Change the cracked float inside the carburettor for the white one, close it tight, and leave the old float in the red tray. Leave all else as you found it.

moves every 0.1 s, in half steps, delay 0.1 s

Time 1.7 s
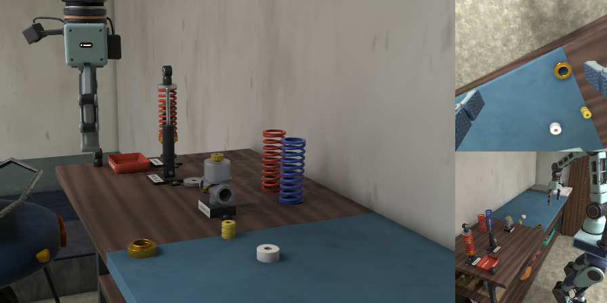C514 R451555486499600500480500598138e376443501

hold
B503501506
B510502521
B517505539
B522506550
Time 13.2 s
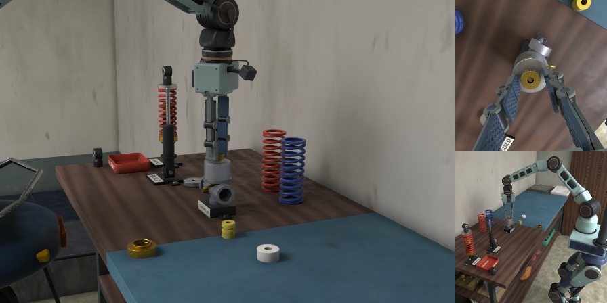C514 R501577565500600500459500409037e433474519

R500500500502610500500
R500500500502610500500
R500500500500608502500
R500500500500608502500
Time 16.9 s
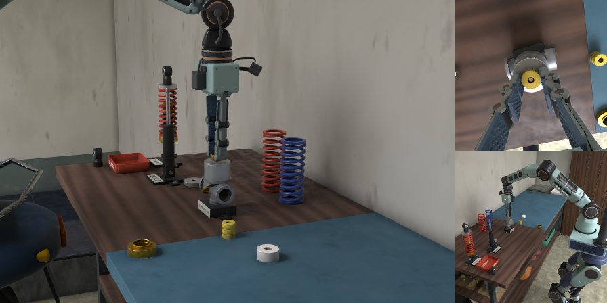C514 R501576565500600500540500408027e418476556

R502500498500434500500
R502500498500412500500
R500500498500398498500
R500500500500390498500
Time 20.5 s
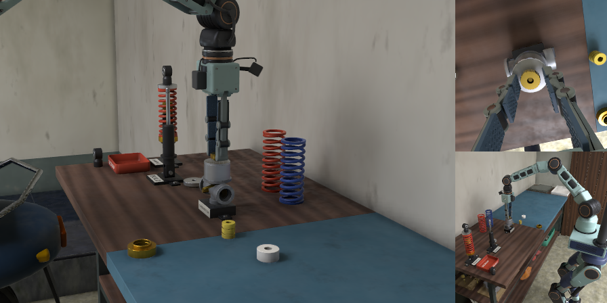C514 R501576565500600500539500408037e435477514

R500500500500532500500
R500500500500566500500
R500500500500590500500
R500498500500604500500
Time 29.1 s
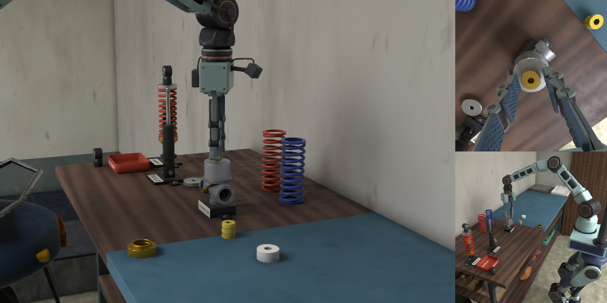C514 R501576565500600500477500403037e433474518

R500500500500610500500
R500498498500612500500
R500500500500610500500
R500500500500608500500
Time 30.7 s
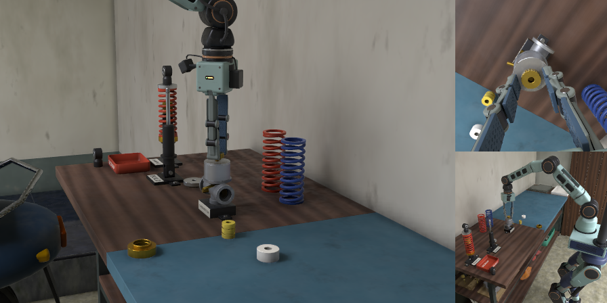C514 R501576565500600500542500591037e424471541

R500500500500610500500
R500502498500610500500
R500500500500610500500
R500500500500610500500
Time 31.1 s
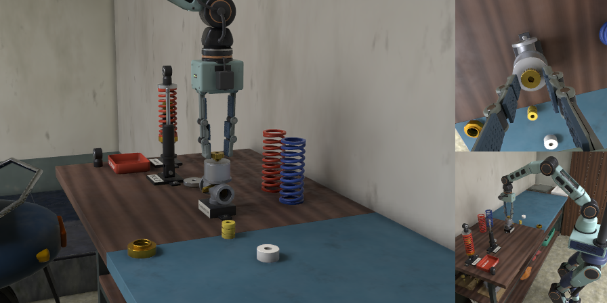C514 R501576564500600500596500529037e421472547

R500500500502608500500
R500500500502610502500
R500500500500610502500
R500500500500604500500
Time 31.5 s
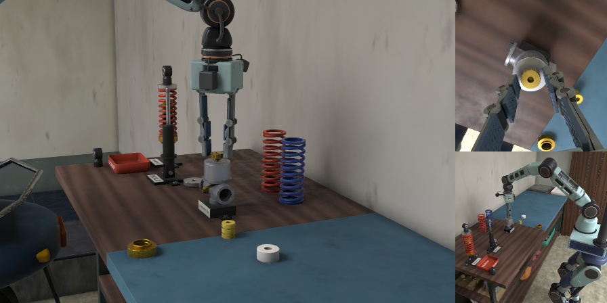C514 R501576564500600500585500448037e420473552

R500500500500578500500
R500500500500550500500
R500502500500522500500
R500500500
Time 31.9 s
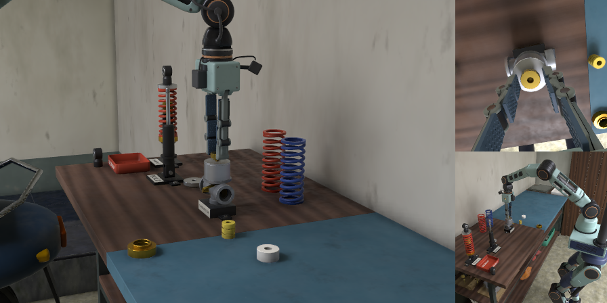C514 R501576564500600500541500409037e418475556

hold
R500500500500500500463
hold
hold
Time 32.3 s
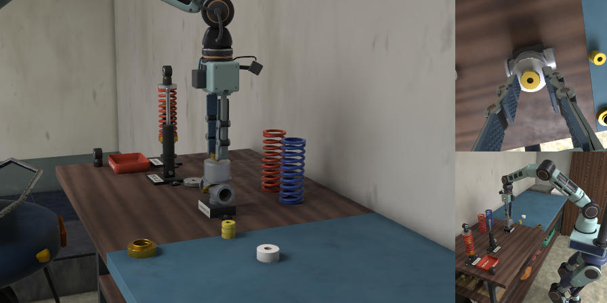C514 R501576564500600500538500408036e418475556

hold
hold
hold
hold
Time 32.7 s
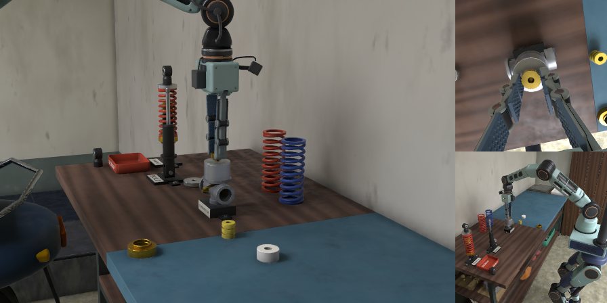C514 R501576565500600500538500408026e418475556

hold
R500500498498468500500
R500500498498434500500
R500500498500410500500
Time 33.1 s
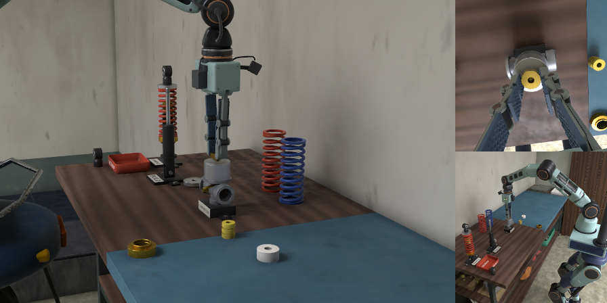C514 R501576565500600500553500415026e418475556

R500500498500398498500
R500500498500392498500
R500498500498388500500
R500498500498390500500
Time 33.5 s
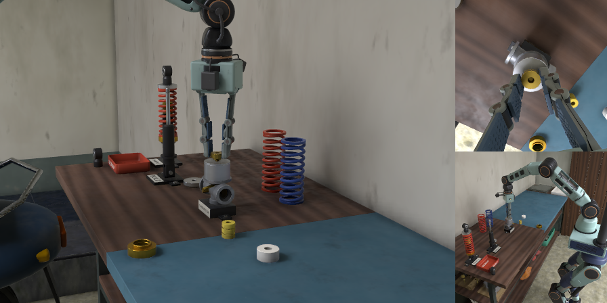C514 R501576565500600500594500467026e420473550

R500498500500388498500
R500498500500390500500
R500498500500390500500
R500498500500390500500
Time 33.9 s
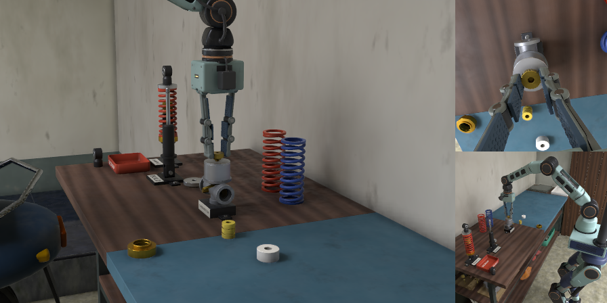C514 R501576565500600499588500547026e422471545

R500498500500390500500
R500500500500388500500
R500500500500388500500
R500500498500392500500
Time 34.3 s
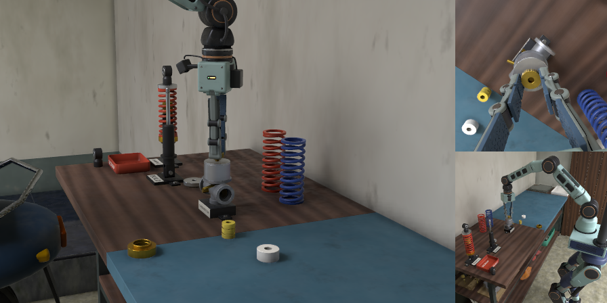C514 R501576565500600500513500599026e424471539

R500500498500390500500
R500500498500390500500
R500500498500388500500
R500500498500390498500
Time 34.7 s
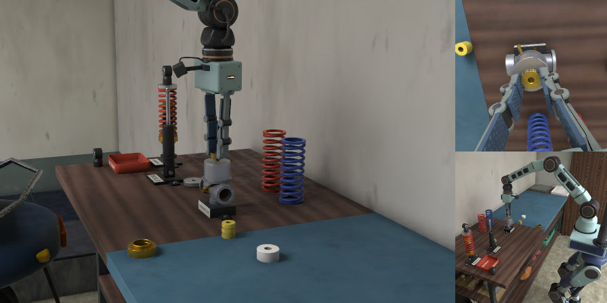C514 R501576565500600500435500576026e427470533

R500500498500390498500
R500500498500390500500
R500500498498388500500
R500500498498392498500
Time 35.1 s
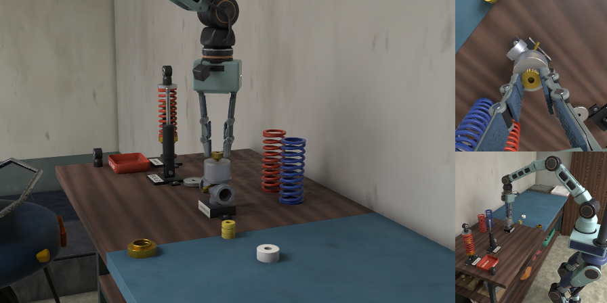C514 R501576565499600500400499502026e429471527

R500500498500392498500
R500500498500390498500
R500500498500388498500
R500498498500390500500
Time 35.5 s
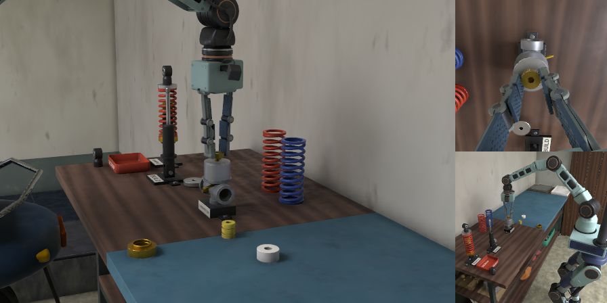C514 R501576565500600500431500428026e431472522

R500496500500390500500e513514470
R500496500500392498500
R500494500500394498500
R500492500500420500500
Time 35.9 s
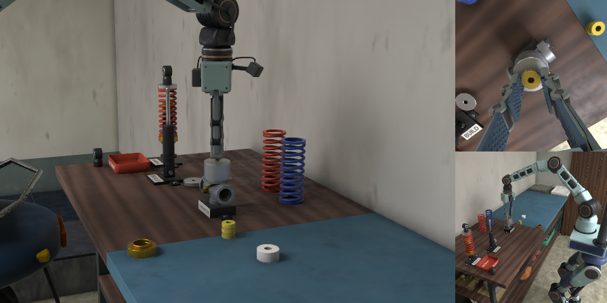C514 R501576565500600500507500400026e434475516

R500490500500452500500
R500490500500476500500
hold
hold
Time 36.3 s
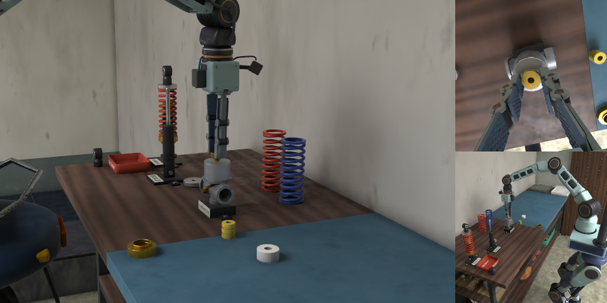C514 R501576565499600500538500408026e435477514

R500496500
R500500500500500498511
hold
hold
hold
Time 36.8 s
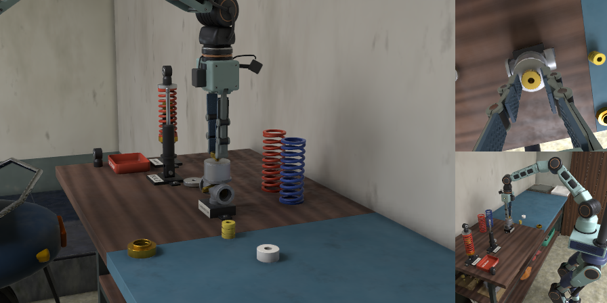C514 R501575565501600500539500408037e435477514

R498502498500506502500
R498502500500532502500
R500502500500562500500
R500500502502588500500
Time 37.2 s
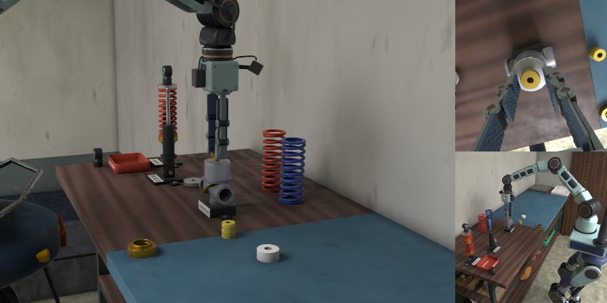C514 R501576565500600500529500404037e435477514

R500500500502604500500
R500500500500606500500
R500500500500610502500
R500498500500610502500
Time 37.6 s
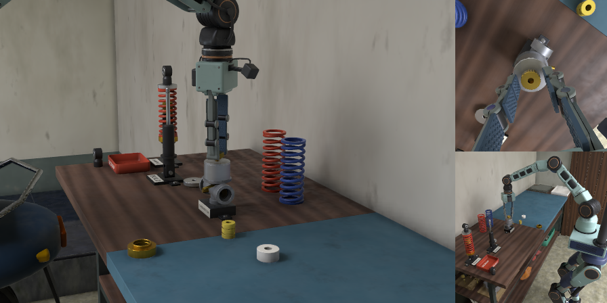C514 R501576565500600500467500406037e433474519

R500498500500612500500
R500500500500610500500
R500500500500610500500
R500500500500610500500
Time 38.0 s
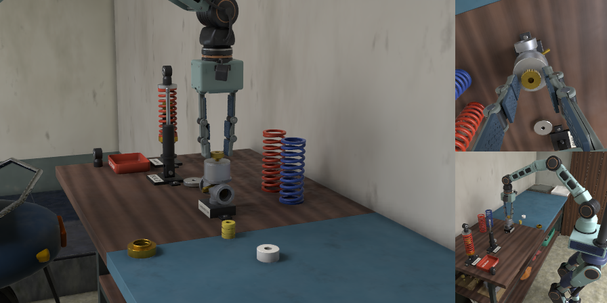C514 R501576565500600500408500462037e430472525

R498500500500608502500
R500500500500610502500
R502500500500612500500
R500500500500608500500
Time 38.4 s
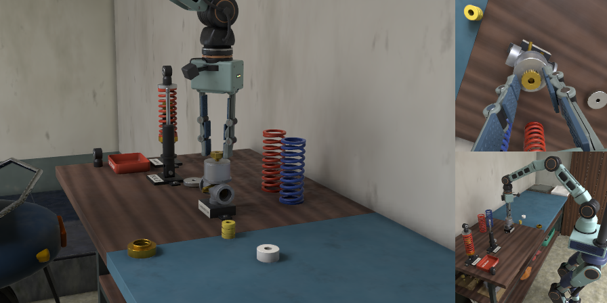C514 R501576565500600500415500553037e428471530

R498498500500610500500
R500498500500610500500
R500500500502610500500
R500502500502610500500
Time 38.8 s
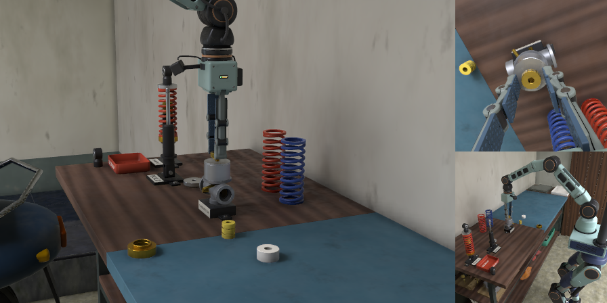C514 R501575565500600500471500596037e425470536

R500500500500612502500
R500500500500612502500
R500500500500608500500
R500500498500608500500
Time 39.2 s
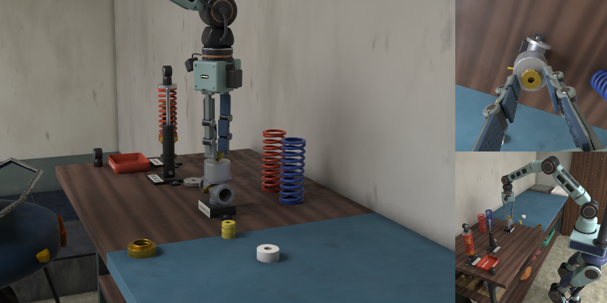C514 R501575565500600500553500585037e423471542

R500500500500610500500
R500500500500608500500
R500500500500608500500
R500500500500610500500
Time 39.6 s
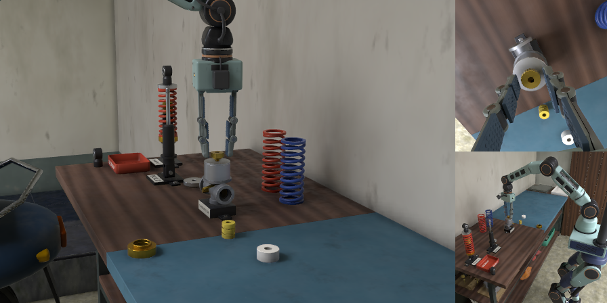C514 R501575565500600500600500509037e421472548

R500500500500612500500
R500500500502612502500
R500502500502604500500
R500500500500578500500
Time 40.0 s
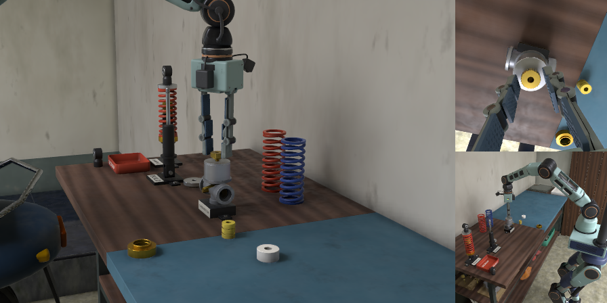C514 R501575565500600500579500439037e419474553

R498500500500548500500
R500500500500522500500
hold
R500500500
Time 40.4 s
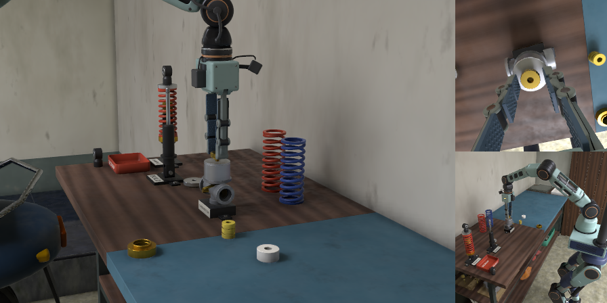C514 R501575564500600500539500408037e418475556

R500500500500500500462
hold
hold
hold
